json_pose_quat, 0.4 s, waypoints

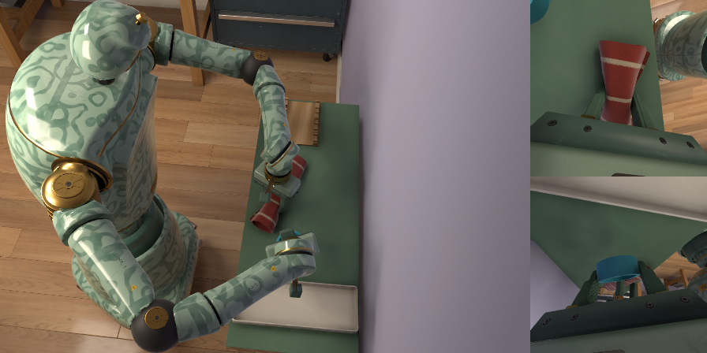R 551 -166 68, -7 58 -81, -92 -35 -18, 65. L 499 -28 19, -3 -6 -100, -88 47 0, 41. Base. Camera 555 -717 1133, -7 57 -82, 99 12 0
{"right": {"position": [0.551, -0.166, 0.068], "rotation": [0.239, -0.799, 0.517, 0.196], "gripper": 0.065}, "left": {"position": [0.499, -0.028, 0.019], "rotation": [0.030, 0.516, -0.856, 0.016], "gripper": 0.041}, "base": [0.000, 0.000, 0.000]}

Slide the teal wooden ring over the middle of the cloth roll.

{"right": {"position": [0.536, -0.156, 0.068], "rotation": [0.171, -0.904, 0.379, 0.102], "gripper": 0.055}, "left": {"position": [0.477, -0.006, 0.019], "rotation": [0.032, 0.347, -0.937, 0.011]}}
